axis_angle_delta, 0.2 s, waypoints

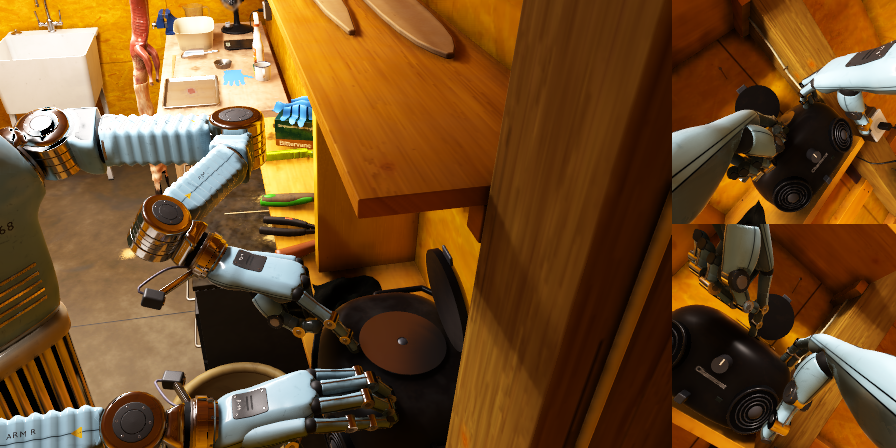R 682 98 118, 36 37 -86, 60 61 52, 108, tips 16 23 126, 26 155 128, 7 155 127, -11 156 122, -28 156 103. L 568 174 143, 16 7 -98, -89 -42 -18, 0, tips 34 -119 85, 32 -165 128, 6 -63 69, -9 -58 63, -22 -57 57. Camera 938 -296 740, -46 69 -56, 83 56 0

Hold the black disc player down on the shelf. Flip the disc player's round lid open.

right position: 0.0 0.0 -0.7; rotation: -0.72 0.45 0.53 1.2; gripper: 10.1; thumb: 0.0 0.0 0.0; index: 0.0 -1.0 0.4; middle: 0.0 0.0 0.0; ring: 0.0 0.0 0.0; little: 0.0 0.0 0.0
left position: 0.2 0.1 0.4; rotation: -0.14 0.51 0.85 0.4; thumb: 0.1 0.0 0.1; index: -0.2 -0.3 -0.2; middle: 0.0 0.0 0.0; ring: -0.1 0.1 0.2; little: 0.1 0.0 0.0
